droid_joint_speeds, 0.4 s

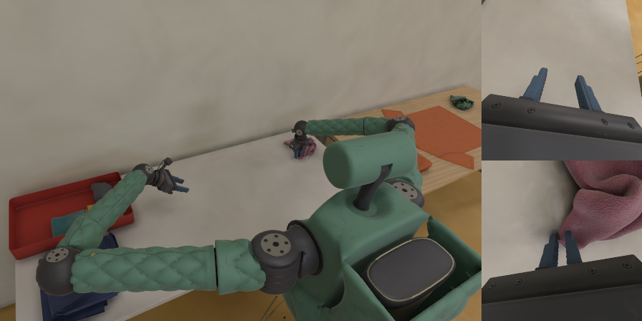R joints 89 56 -113 87 84 -68 30, 818 -491 815, 0 -11 -99, 6 -99 11, 13. L joints 82 69 -96 110 132 -50 -71, 697 271 981, 1 -79 -62, -100 -1 0, 49. Torso joints 705. Base. Camera -257 600 1990, 64 -41 -65, -48 -88 9

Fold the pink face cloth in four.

[-0.01, 0.02, 0.01, -0.01, 0.00, 0.02, -0.03, 0.96, 0.00, 0.00, 0.00, 0.00, 0.00, 0.00, 0.00, 0.56, 0.000, 0.000, 0.000, 0.000]
